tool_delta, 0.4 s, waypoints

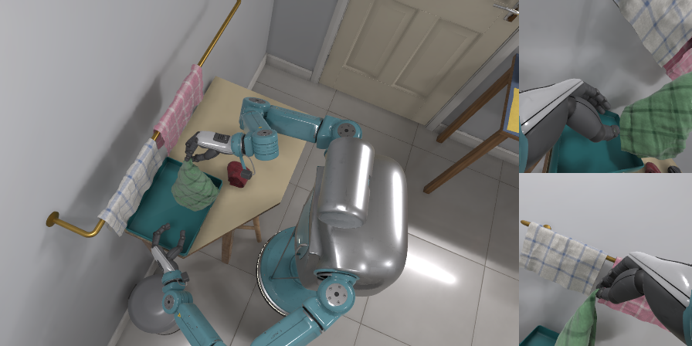R -99 1003 477, -62 77 -16, -75 -53 39, 0, tips 14 41 125, 21 51 126, 3 47 126. L -154 1245 331, 35 17 92, 94 0 -35, 36, tips 15 -22 124, 21 -72 125, 4 -73 125. Base. Camera 2213, 9 91 40, 100 -10 0

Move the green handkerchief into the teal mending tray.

R502502503497495519501t502513495i499490496m501496497 L504526500511500498497t500499500i500500500m501501500 B500500500
